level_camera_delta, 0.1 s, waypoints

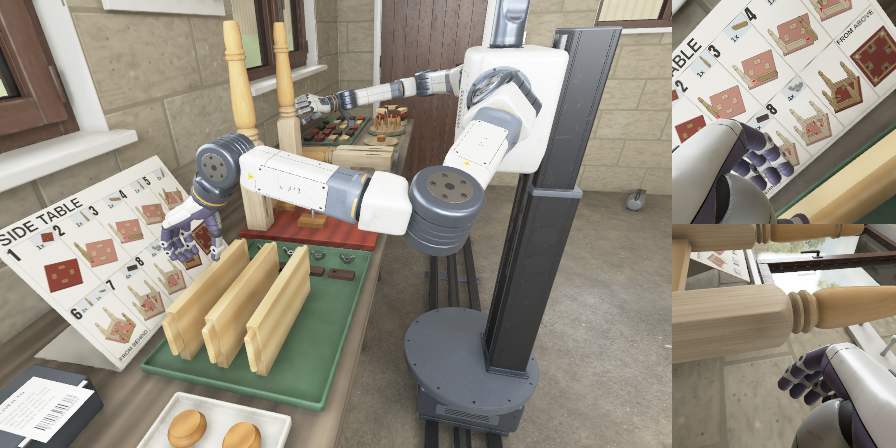R -159 285 1355, -88 47 -1, -27 -52 -81, 60, tips 15 9 124, 21 84 126, 4 84 126, -13 85 121, -27 87 109. L -265 360 570, -1 100 0, 94 1 -33, 35, tips 15 -22 125, 21 -72 125, 4 -72 125, -12 -73 122, -28 -75 109. Base. Camera 1284, -2 47 88, 100 3 0

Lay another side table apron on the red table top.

R500500500501500500501t500500500i500500500m500500500l500500500 L502533501500500500499t500500500i500500500m500500500r500500500 B500500500
